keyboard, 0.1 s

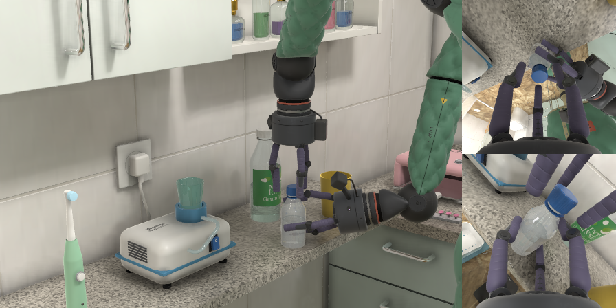R 110 483 1296, -97 19 18, -9 -88 47, 63. L 113 412 1285, 0 100 0, 68 0 73, 52. Camera 1463, 0 26 97, 100 2 0

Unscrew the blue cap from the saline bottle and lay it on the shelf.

R> x9 L> x40
